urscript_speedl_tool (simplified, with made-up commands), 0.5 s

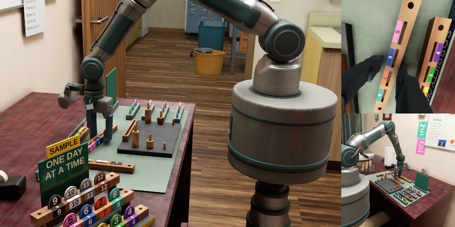R -239 596 1353, 0 100 0, -95 0 31, 35. Base. Camera 616, 1 35 94, 100 -3 0

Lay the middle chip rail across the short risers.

speedl(in_tool([-0.002, -0.006, -0.026, 0.00, 0.00, 0.00]), a=5)
rq_move(255)
set_base([0.000, 0.000, 0.000])
